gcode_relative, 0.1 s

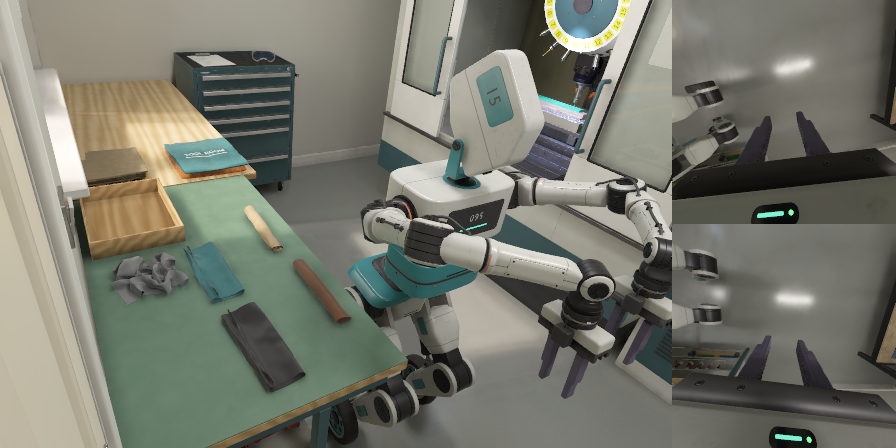R 542 -110 106, 7 3 -100, 99 -8 7, 47. L 548 110 101, 6 -7 -100, 100 -7 6, 47. Base. Camera 834 -892 837, -72 47 -51, 51 86 8

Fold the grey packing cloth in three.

T2 G91 G1 X-0.3 Y-0.1 Z-0.5 A0.0 B-0.3 C0.0 S46.6
M100 (base) -16.1 0.0 0.0
